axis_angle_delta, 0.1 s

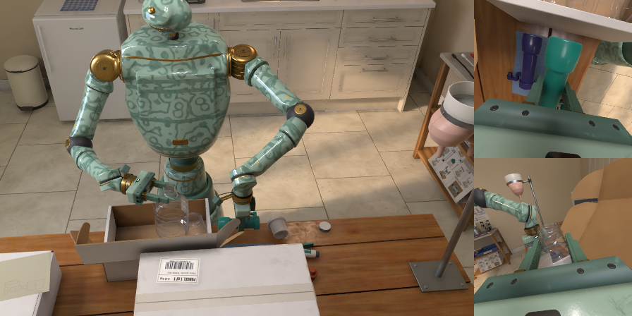R 486 -28 281, 39 92 0, 92 -39 0, 47. L 476 202 113, 1 -3 -100, -100 -1 -1, 35. Base. Camera 1565 87 1285, -78 7 -63, 8 100 1

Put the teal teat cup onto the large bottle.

right position: 0.0 0.0 0.0; gripper: 3.0
left position: 0.2 -1.2 4.6; rotation: -1.00 0.06 -0.07 7.5; gripper: 2.0
base: 0.0 0.0 0.0
